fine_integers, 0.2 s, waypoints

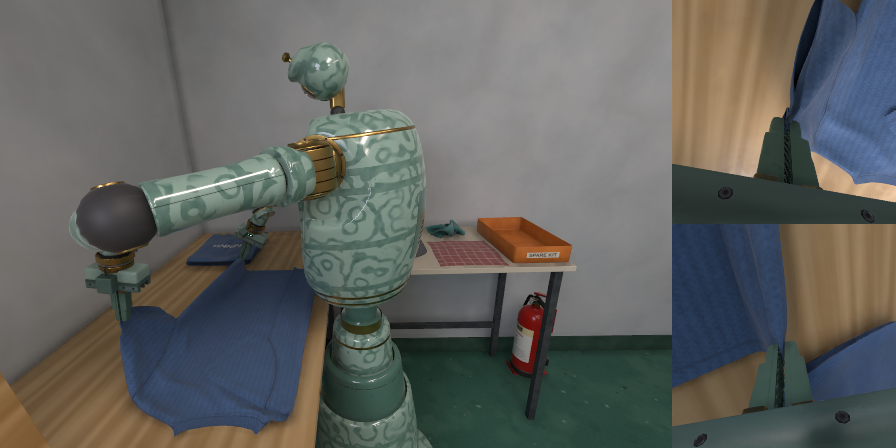R 495 -176 875, 47 10 -88, 85 19 48, 4. L 476 346 964, 13 3 -99, -97 -22 -13, 3. Base. Camera -162 819 1357, 26 -92 -31, -97 -25 -4
49540,-17593,87545,17327,21611,5544,396,47572,34640,96353,-23719,18893,-1244,302,0,0,0

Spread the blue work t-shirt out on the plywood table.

49231,-17656,87716,17290,21567,5588,592,46886,34473,96834,-23695,18867,-1294,531,37,8,-2
